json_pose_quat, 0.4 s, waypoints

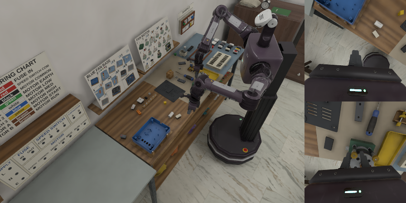R 454 -111 145, 0 0 -100, -23 -97 0, 29. L 512 375 237, 20 6 -98, -7 -99 -8, 0. Base. Camera 562 1321 1440, 14 -64 -76, -99 -14 -6
{"right": {"position": [0.454, -0.111, 0.145], "rotation": [0.000, -0.993, 0.118, -0.002], "gripper": 0.029}, "left": {"position": [0.512, 0.375, 0.237], "rotation": [0.037, -0.994, 0.041, -0.097], "gripper": 0.000}, "base": [0.000, 0.000, 0.000]}

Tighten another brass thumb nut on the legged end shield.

{"right": {"gripper": 0.002}}
